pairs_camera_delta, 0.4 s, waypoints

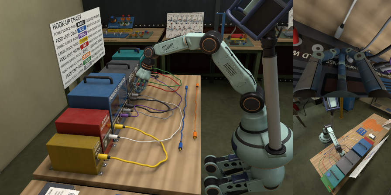R -55 -44 1489, -33 87 37, -18 33 -93, 3, tips 0 -15 147, 8 1 148, -5 1 147. Base. Camera 719, -5 -89 -46

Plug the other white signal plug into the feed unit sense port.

position x=-2 y=+0 z=+0 rotation rx=+0.0 ry=+0.3 rz=-0.4 grip=+20 thumb thumb_x=+0 thumb_y=-20 thumb_z=+0 index index_x=+1 index_y=+4 index_z=-2 middle middle_x=-8 middle_y=+4 middle_z=+1 | base forward=+0 left=+0 turn_left=+0.0
